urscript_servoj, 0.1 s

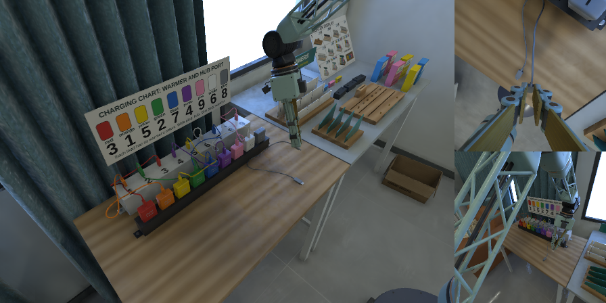R joints 0 46 92 5 67 -29, 739 26 134, -41 9 -91, 37 -89 -26, 12. Torso joints 90. Camera 370 715 744, 55 -51 -66, -69 -72 -2
servoj([0.0044, 0.8004, 1.6008, 0.0950, 1.1669, -0.5010])
rq_move(238)
set_torso([0.090])

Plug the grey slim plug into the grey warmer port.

servoj([0.0350, 0.7526, 1.6119, 0.1565, 1.1258, -0.6810])
rq_move(246)
